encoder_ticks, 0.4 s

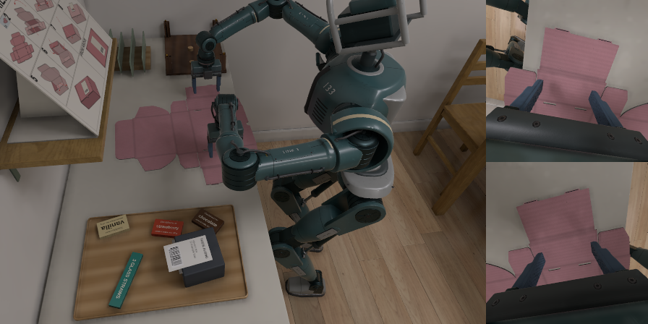R joints 105 42 -123 83 105 -69 -75, 530 -274 55, 1 1 -100, -94 -34 -1, 84. L joints 90 26 -99 106 87 -81 9, 409 59 52, 0 0 -100, 95 32 0, 84. Torso joints 335. Base. Camera 309 908 953, 3 -67 -74, -99 -11 6
3243,2524,654,2992,3240,1260,1197,84,3069,2345,922,3252,3039,1123,2148,84,335,0,0,2048

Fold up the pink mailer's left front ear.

3188,2500,634,2962,3222,1324,1227,84,3021,2336,894,3193,2992,1166,2086,84,334,0,0,2048
